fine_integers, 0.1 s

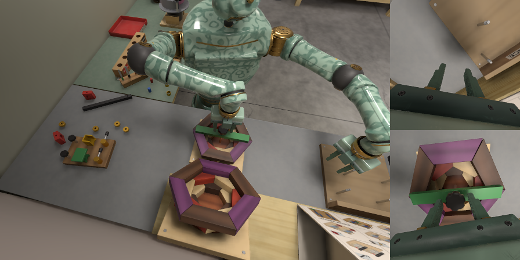R 484 -37 155, -1 -1 -100, 14 99 -1, 54. L 643 353 146, 0 0 -100, 93 37 0, 41. Base. Camera 852 -160 790, -50 2 -87, 4 100 -1
48351,-3672,15529,-2174,-31243,105,5429,64321,35344,14562,17637,25947,-35,4107,0,0,0

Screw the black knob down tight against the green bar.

48328,-3675,15528,5371,-30859,-9,5429,64322,35343,14547,17639,25948,-38,4107,-9,9,2
